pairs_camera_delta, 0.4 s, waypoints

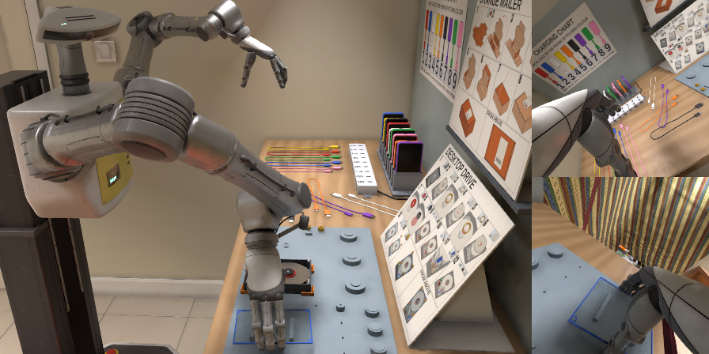R 21 283 964, 10 93 36, -4 36 -93, 97, tips 9 -7 134, 25 106 136, 6 107 135, -11 107 131. L -10 -291 1566, 3 93 38, -100 -1 9, 104, tips 9 10 133, 25 -112 135, 6 -113 135, -11 -113 131. Base. Camera 662, -2 -92 -38

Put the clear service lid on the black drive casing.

R: position x=-1 y=-23 z=-9 grip=-14 thumb thumb_x=+0 thumb_y=+16 thumb_z=+3 index index_x=+0 index_y=-8 index_z=+1 middle middle_x=+0 middle_y=-6 middle_z=+0 ring ring_x=+0 ring_y=-2 ring_z=+0 | L: position x=+0 y=+0 z=+0 | base forward=+0 left=+0 turn_left=+0.0
